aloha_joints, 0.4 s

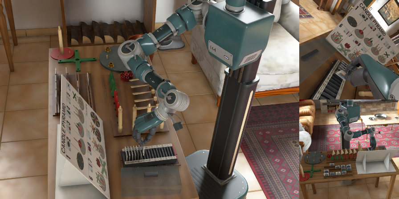R joints 63 13 -89 101 26 -108 104, 495 52 100, 2 -10 -99, 92 -39 6, 0, tips 15 39 124, 23 53 125, 6 52 126, -10 43 56, -22 42 51. Torso joints 709. Base. Camera 1134 878 1155, -48 -61 -63, -81 59 5
[1.105, 0.220, -1.560, 1.771, 0.452, -1.880, 1.818, 0.00, 0.015, 0.039, 0.124, 0.023, 0.053, 0.125, 0.006, 0.052, 0.126, -0.010, 0.043, 0.056, -0.022, 0.042, 0.051, 0.709, 0.000, 0.000, 0.000]

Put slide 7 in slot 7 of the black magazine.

[1.089, 0.220, -1.603, 1.737, 0.432, -1.823, 1.834, 0.00, 0.016, 0.045, 0.122, 0.022, 0.049, 0.124, 0.006, 0.049, 0.124, -0.010, 0.042, 0.056, -0.021, 0.042, 0.051, 0.708, 0.000, 0.000, 0.000]
